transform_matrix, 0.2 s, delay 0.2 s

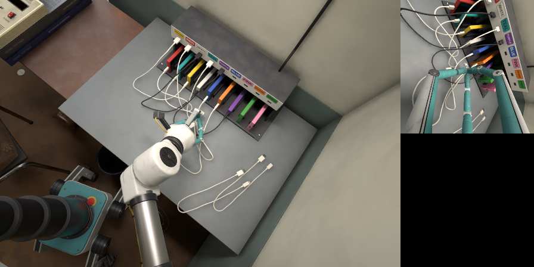R 470 -414 109, 73 -10 -68, 22 -91 37, 0, tips 0 -7 198, 5 3 197, -6 4 198. Base. Camera 180 -464 841, 32 3 -95, 33 -94 8
matrix: 0.653 0.216 0.726 0.470 0.413 -0.905 -0.101 -0.414 0.635 0.366 -0.680 0.109; gripper: 0.000; thumb: 0.000 -0.007 0.198; index: 0.005 0.003 0.197; middle: -0.006 0.004 0.198
base: 0.000 0.000 0.000

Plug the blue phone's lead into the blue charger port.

matrix: 0.638 0.198 0.744 0.454 0.412 -0.904 -0.113 -0.402 0.650 0.379 -0.659 0.109; thumb: 0.000 -0.004 0.197; index: 0.002 0.001 0.196; middle: -0.002 0.001 0.196
